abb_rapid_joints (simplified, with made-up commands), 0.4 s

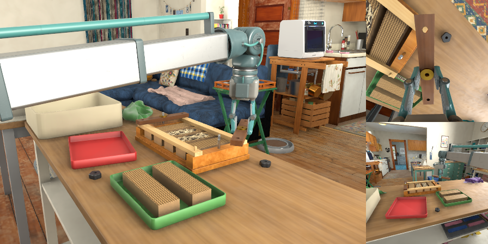R joints -7 95 214 214 0 -95 -33, 927 104 928, 0 0 -100, 63 -77 0, 29. Torso joints 591. Camera 332 -503 1179, 53 80 -27, 83 -55 0
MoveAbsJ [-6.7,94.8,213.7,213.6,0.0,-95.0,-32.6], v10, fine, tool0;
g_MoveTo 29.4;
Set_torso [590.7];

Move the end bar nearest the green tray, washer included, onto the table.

MoveAbsJ [-2.7,92.1,220.4,220.3,0.0,-92.3,-74.2], v200, fine, tool0;
g_MoveTo 23.6;
